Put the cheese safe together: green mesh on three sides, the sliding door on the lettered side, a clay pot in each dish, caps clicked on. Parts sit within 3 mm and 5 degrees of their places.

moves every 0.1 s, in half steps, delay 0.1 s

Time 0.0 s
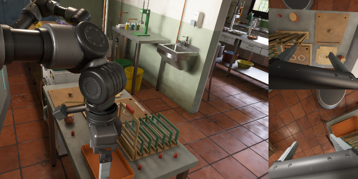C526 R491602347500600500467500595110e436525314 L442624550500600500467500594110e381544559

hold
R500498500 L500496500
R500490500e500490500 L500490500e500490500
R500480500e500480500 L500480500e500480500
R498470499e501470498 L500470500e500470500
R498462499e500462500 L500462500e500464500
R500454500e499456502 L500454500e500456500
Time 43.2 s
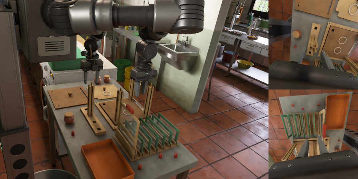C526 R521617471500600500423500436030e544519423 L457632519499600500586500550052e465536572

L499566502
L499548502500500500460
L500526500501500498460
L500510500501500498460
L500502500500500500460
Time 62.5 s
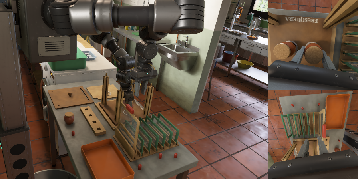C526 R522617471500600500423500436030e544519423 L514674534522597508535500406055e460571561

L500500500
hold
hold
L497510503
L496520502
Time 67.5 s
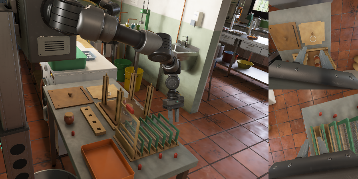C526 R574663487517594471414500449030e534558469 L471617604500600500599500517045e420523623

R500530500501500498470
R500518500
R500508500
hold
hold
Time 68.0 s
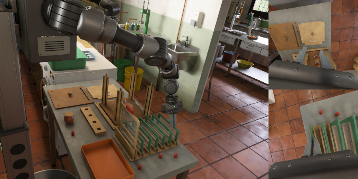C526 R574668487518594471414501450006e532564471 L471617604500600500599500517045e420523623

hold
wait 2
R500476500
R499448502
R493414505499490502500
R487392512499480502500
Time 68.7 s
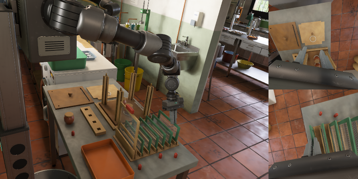C526 R574661487518594471414501449005e534560469 L471617604500600500599500517045e420523623

R472380526498470499500
R454384540498464499500
R440394554497460500500
R433404564497458500500e496418523
R424418572497456500500e483416544
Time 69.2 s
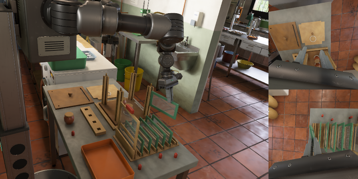C526 R564633497527594477433501426005e541537462 L471617604500600500599500517045e420523623

R419426575497454500500e474416554
R416434575497454500500e468432557
R417434576500454500500e459426562
R414436577500452500500e454424558
R414434577498450499500
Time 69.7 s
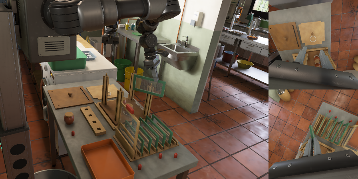C526 R543615516535593489468501405005e534517475 L471617604500600500599500517045e420523623

R416436578498452499500
R417440579500454500500
R418444585500454500500
R419450589500454500500
R423460600500456500500e437472557
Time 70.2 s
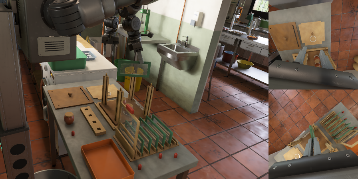C526 R521599537537593504511500401005e521503488 L471617604500600500599500517045e420523623

R428474607501458498500
R434498618501460498500
R445522614501464498500
R462548592501470498500
R478558558503478500500
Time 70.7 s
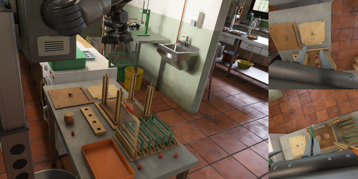C526 R504598565535592516544499410005e505503504 L471617604500600500599500517045e420523623

R493546526503488500500
R500526506
hold
hold
hold
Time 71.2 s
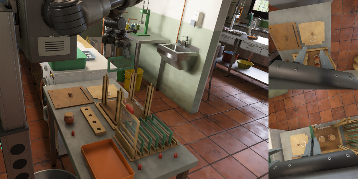C526 R503606570533592520551500414005e502511509 L471617604500600500599500517045e420523623

hold
hold
hold
hold
R503500497
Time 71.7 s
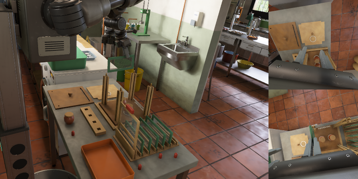C526 R503606570534592520551500414005e502511509 L471617604500600500599500517045e420523623

hold
hold
hold
R503516500e509528502
R506530500e514544502
R504534498499500502500e511542502
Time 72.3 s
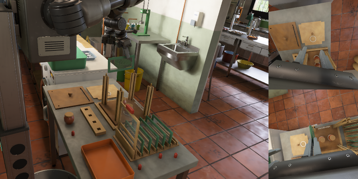C526 R503607570534592520551500414005e503512509 L471617604500600500599500517045e420523623

R503524500
R496516499
R494510498
R494512498
R498516499
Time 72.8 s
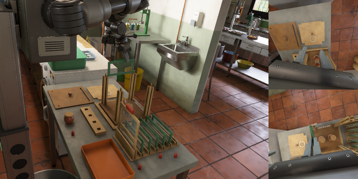C526 R503613570533593519551499414005e504519510 L471617604500600500599500517045e420523623

R503516500
R504514501
hold
R502502501
hold
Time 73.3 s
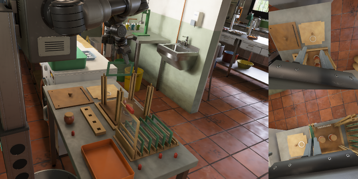C526 R503616570532593519551500414005e504521510 L471617604500600500599500517045e420523623

hold
hold
R500484500
R500468500
R500460500
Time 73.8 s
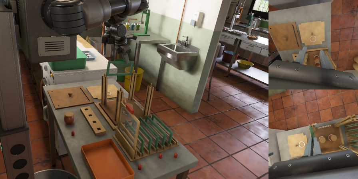C526 R504614570533592519551500414005e504521510 L471617604500600500599500517045e420523623

R498464499
R500474500
R501486498
hold
hold
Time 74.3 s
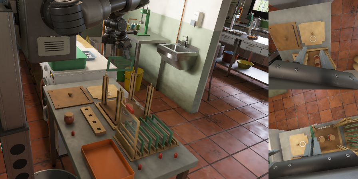C526 R503607570533592519551500414005e504515509 L471617604500600500599500517045e420523623

hold
hold
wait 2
R499500502
hold
hold
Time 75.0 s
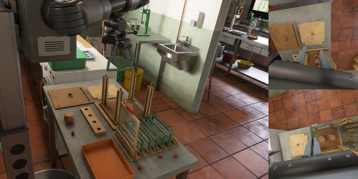C526 R503608570533592519551500414005e504515509 L471617604500600500599500517045e420523623

hold
R497496500504500493500
R497494500506500487500
R496492502508500485500
R496494502506500487500
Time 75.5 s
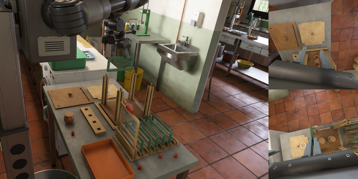C526 R503607570538590522551499414005e503515510 L471617604500600500599500517045e420523623

R499496502504500490500
hold
hold
hold
R501514498501500498500
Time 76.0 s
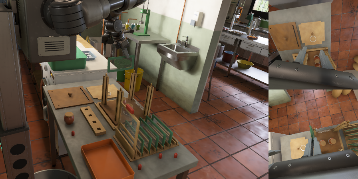C526 R503606571543587524551498414005e501514511 L471617604500600500599500517045e420523623

R503528500501500496500
R501532498
R500524500
R498516499
R495510496
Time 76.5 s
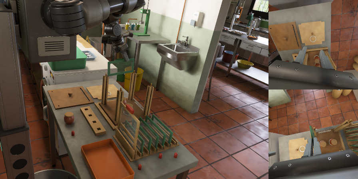C526 R503612571545586524551498414005e500519512 L471617604500600500599500517045e420523623

R497510495
R497514497
R502514501
R503512503
hold
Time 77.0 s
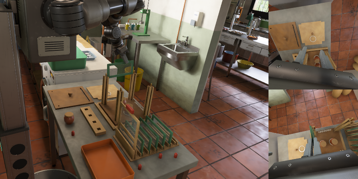C526 R503615571545586524551498414005e500521513 L471617604500600500599500517045e420523623

hold
hold
R503528500499500504500e510530498
R506560502495500509500e513558498
R506586502e513584498
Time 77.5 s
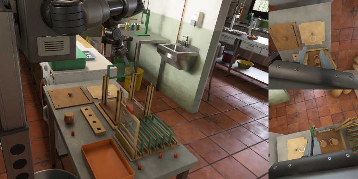C526 R503620571543587523551498414005e501524513 L471617604500600500599500517045e420523623

R504594501e503598497
R500598500e502600491
R498598499e498600487
R498598499e492608482
R500596500e485602481
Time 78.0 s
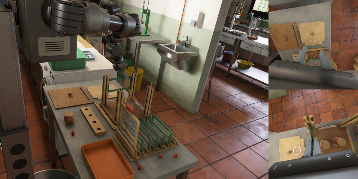C526 R504644571541588522551497414005e501548511 L471617604500600500599500517045e420523623

R501590498e482588481
R500574500e482564487
R500550500e485540492
R500526500
R500508500
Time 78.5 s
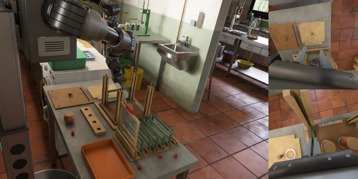C526 R504663571541588522551497414005e497568508 L471617604500600500599500517045e420523623

R500504500
hold
hold
hold
R498502499500500500514
hold
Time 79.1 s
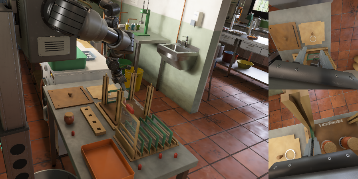C526 R504663571541588522551498414005e496568508 L471617604500600500599500517045e420523623

hold
hold
R500486500
R501464498
R513452476500508500500
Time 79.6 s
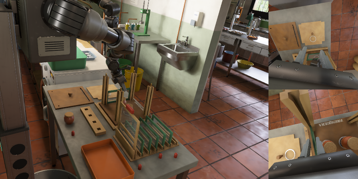C526 R504663571541588522551498414019e497568508 L471617604500600500599500517045e420523623

R530460438499522502500
R543474405499534502511
R555484386500542503500e565492450
R558490378499550504500e561472458
R558494378499554504500e553452470
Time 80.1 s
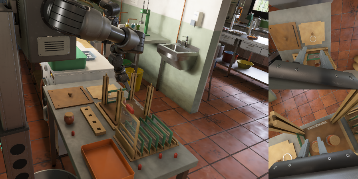C526 R512654555544589514532498405030e510564500 L471617604500600500599500517045e420523623

R557496383499556504500e546446474
R560496385499558504500e545448470
R565496389498560506500e547468456
R569496390499560504500e549472447
R571496395500560506500e547476443
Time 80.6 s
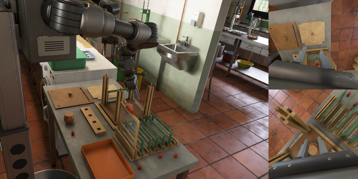C526 R527653525542591492484499401030e523553491 L471617604500600500599500517045e420523623

R575494399502560504500
R579494407502558504500
R583496408502556504500
R586502411503552503500
R587510409503550503500
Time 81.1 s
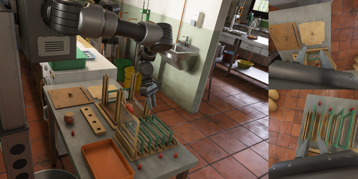C526 R547652500529592475437499423030e535549472 L471617604500600500599500517045e420523623

R578524420502544501500
R561538439502534501500
R536542462500520500500
R516528485501508498500
R501514498501502498500
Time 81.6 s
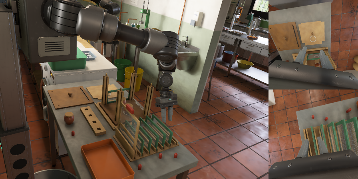C526 R564659482518593468414499449030e539555461 L471617603500600500599500517045e420523623

hold
hold
hold
hold
R500518500502500501500
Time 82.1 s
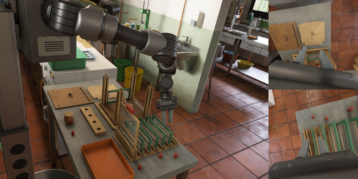C526 R565661482518593468414499450030e538556460 L471617604500600500599500517045e420523623

R499534502504500501500
R497538500
R500528500503500500470
R498518499500500500500
R500508500
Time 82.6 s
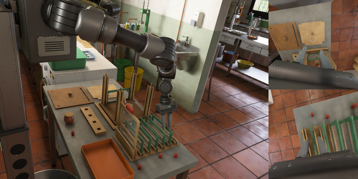C526 R564667482517594470414500450030e537561461 L471617604500600500599500517045e420523623

hold
hold
hold
hold
hold
R500474500
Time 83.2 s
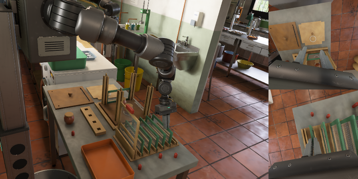C526 R564668482517594470414500450005e536562461 L471617604500600500599500517045e420523623

R499446502500498500500
R495416517500482500500
R488402535500464500500
R481398555498450499500e512418511
R476406567498444499500
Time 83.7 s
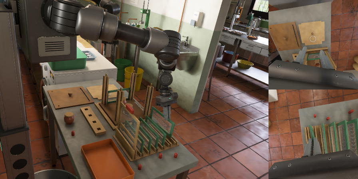C526 R564653485521594473421500439005e540550458 L471617604500600500599500517045e420523623

R472416574498440499500
R470422574498436499500
R467426572497436497500
R461426566498436499500
R453424565498436499500
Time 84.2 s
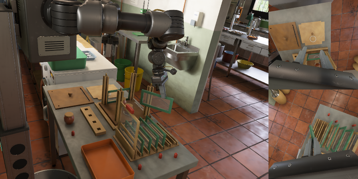C526 R556632503534593487464500407005e540533464 L471617604500600500599500517045e420523623

R447424560500436497500e491434511
R440424554501436498500e490434505
R432424550500438500500
R425426549500442500500
R424434548501446498500
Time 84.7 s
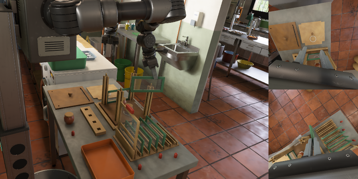C526 R542612518538592508520500402005e538517466 L471617604500600500599500517045e420523623

R436468537501460498500
R452500527500472500500
R476516516499486502500
R495514506500494500500
hold
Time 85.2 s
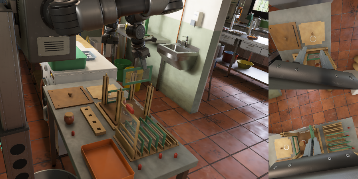C526 R528605527534592520551499414005e535512471 L471617604500600500599500517045e420523623

R500504497
hold
hold
hold
R503514500
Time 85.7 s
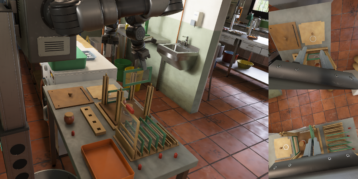C526 R528606527534592520551500414005e535513471 L471617604500600500599500517045e420523623

R506528500499502502500
R504532498
R500524500
R497516497
R494510498e499502504
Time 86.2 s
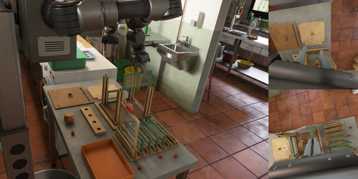C526 R528612527534592519551500414005e536517472 L471617604500600500599500517045e420523623

R494512498e499502504
R498514499
R500514500
R503512500
hold
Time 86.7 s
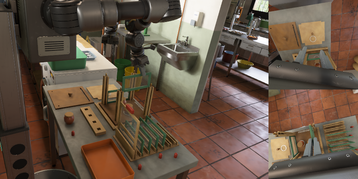C526 R528615527534592519551499414005e536519473 L471617604500600500599500517045e420523623

hold
hold
R503528503498500506500
R507560504495500509500
R506586502496500507500
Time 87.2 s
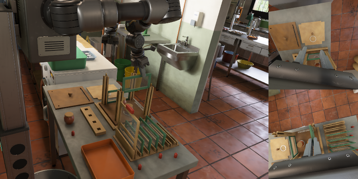C526 R528618527533593519551500414005e536521472 L471617604500600500599500517045e420523623

R503594503
R500598500e496574507
R498598499e492572509
R498598499e489570509
R500596500e488572505
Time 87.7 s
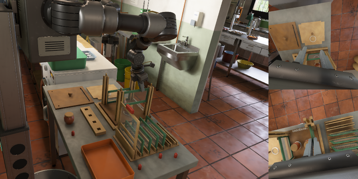C526 R529642527529594517551499414005e536540474 L471617604500600500599500517045e420523623

R500588500
R500574500
R498550499
R498526499
hold
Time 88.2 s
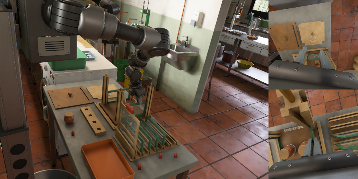C526 R529663527530594517551500414005e532555475 L471617604500600500599500517045e420523623

hold
hold
R502500501
hold
R500500500500500500514
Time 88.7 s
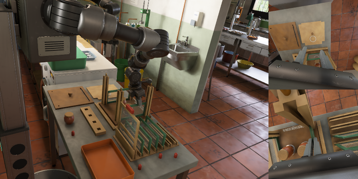C526 R529664527530594517551500414005e532556475 L471617604500600500599500517045e420523623

hold
hold
hold
R500488500500502500500
R501466498500504500500
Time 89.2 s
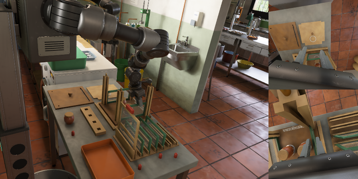C526 R529664527530594517551500414019e532556475 L471617604500600500599500517045e420523623

R511454481500514500500
R527460451500534500500
R539474428500552500511e520484465
R543484421500562500500e517492465
R543490421500566500500e514496469
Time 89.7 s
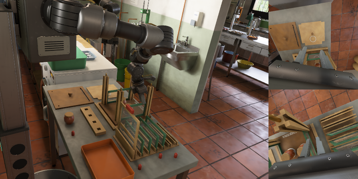C526 R534655519533594511531500405019e536551470 L471617604500600500599500517045e420523623

R539492425499568502500
R536492428499568502500
R535494427500570500500
R535496427498570499500
R536498425498570499500
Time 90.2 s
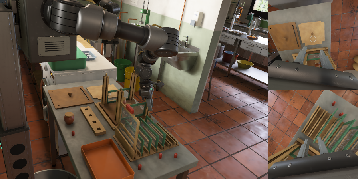C526 R544653500532594491471501404030e539551461 L471617604500600500599500517045e420523623

R536504425500568500500e509494471
R537510421499566502500e509490471
R534520431500560500500e506502468
R525534444500550500500e500524479
R515538465500534500500
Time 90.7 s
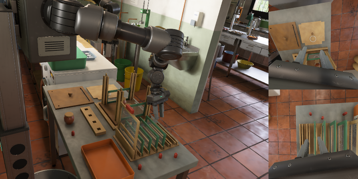C526 R553655481522594474422500437030e542551453 L471617604500600500599500517045e420523623

R508526485
R503512497500504500500
R499504502
hold
hold
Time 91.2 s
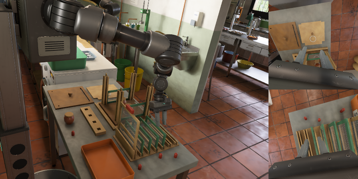C526 R555660476517594471413500450030e541555452 L471617604500600500599500517045e420523623

hold
R500516500
R499532502
R497538500
R499530502500500500470
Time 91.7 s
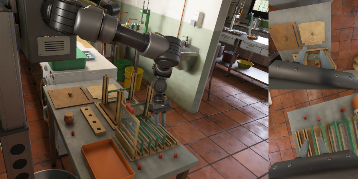C526 R555664476517594471413500450030e540558452 L471617604500600500599500517045e420523623

R499518502
R499508502
hold
hold
hold
